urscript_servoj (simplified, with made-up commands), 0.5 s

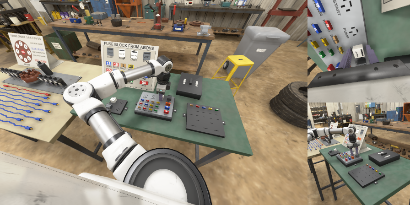R joints -65 96 87 111 84 90 45, 698 73 58, 1 0 -100, 100 -2 1, 43. Torso joints 635. Base. Camera 245 18 541, 62 15 -77, 23 -97 0
servoj([-1.1352, 1.6792, 1.5241, 1.9415, 1.4590, 1.5698, 0.7774])
rq_move(156)
set_torso([0.635])
set_base([0.000, 0.000, 0.0000])

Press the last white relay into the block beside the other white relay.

servoj([-1.2280, 1.7168, 1.4559, 1.9325, 1.3991, 1.6199, 0.8690])
set_base([0.000, 0.000, 0.0001])
